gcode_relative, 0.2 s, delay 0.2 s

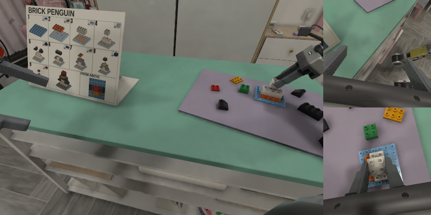R 366 -583 76, 39 31 -87, 63 -78 0, 30. L 413 100 181, -8 -78 -62, -99 16 -7, 110. Base. Camera 117 -34 356, 68 -30 -67, -40 -92 0

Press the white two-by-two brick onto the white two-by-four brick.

T1 G91 G1 X-0.2 Y-0.2 Z-6.2 A0.0 B0.0 C0.0 S0.4
